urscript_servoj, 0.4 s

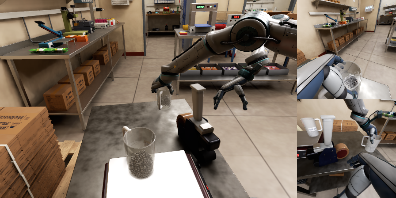R joints 98 39 66 131 37 51 -85, 380 77 867, -27 47 -84, 96 23 -18, 93, tips 15 -10 122, 21 103 119, 4 105 123, -13 105 119, -28 102 98. L joints 108 1 11 58 63 -26 -38, 723 39 843, -5 -52 -86, -100 10 0, 81, tips 14 -4 123, 20 -103 118, 3 -97 123, -13 -94 120, -28 -96 101. Torso joints 772. Camera 284 800 1265, 52 -71 -48, -82 -58 -2
servoj([1.7148, 0.6846, 1.1581, 2.2789, 0.6410, 0.8917, -1.4761]) # right
rq_move(0) # right
set_thumb([0.015, -0.010, 0.122]) # right
set_index([0.021, 0.103, 0.119]) # right
set_middle([0.004, 0.105, 0.123]) # right
set_ring([-0.013, 0.105, 0.119]) # right
set_little([-0.028, 0.102, 0.098]) # right
servoj([1.8924, 0.0151, 0.1841, 1.0203, 1.1063, -0.4479, -0.6614]) # left
rq_move(33) # left
set_thumb([0.014, -0.004, 0.123]) # left
set_index([0.020, -0.103, 0.118]) # left
set_middle([0.003, -0.097, 0.123]) # left
set_ring([-0.013, -0.094, 0.120]) # left
set_little([-0.028, -0.096, 0.101]) # left
set_torso([0.772])

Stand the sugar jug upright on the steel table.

servoj([1.7146, 0.6838, 1.1582, 2.2776, 0.6420, 0.8910, -1.4768]) # right
servoj([1.8808, 0.0146, 0.1855, 1.0095, 1.1040, -0.4472, -0.6604]) # left
rq_move(74) # left
set_thumb([0.016, -0.045, 0.114]) # left
set_index([0.020, -0.089, 0.121]) # left
set_middle([0.004, -0.078, 0.123]) # left
set_ring([-0.013, -0.093, 0.121]) # left
set_little([-0.028, -0.096, 0.102]) # left
